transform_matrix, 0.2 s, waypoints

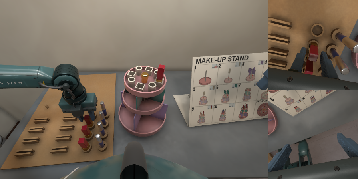R 302 -351 319, -1 -1 -100, -16 -99 1, 110. L 374 190 77, 0 0 -100, 10 -100 0, 34. Base. Camera 111 0 498, 71 0 -70, 0 -100 0
right matrix: 0.988 -0.156 -0.008 0.302 -0.156 -0.988 -0.009 -0.351 -0.007 0.010 -1.000 0.319; gripper: 0.110
left matrix: 0.995 0.099 0.001 0.374 0.099 -0.995 0.003 0.190 0.001 -0.003 -1.000 0.077; gripper: 0.034
base: 0.000 0.000 0.000

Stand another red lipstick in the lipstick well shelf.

right matrix: 0.988 -0.152 -0.009 0.302 -0.152 -0.988 -0.006 -0.350 -0.008 0.008 -1.000 0.319
left matrix: 0.995 0.100 0.002 0.375 0.100 -0.995 0.002 0.190 0.002 -0.002 -1.000 0.067
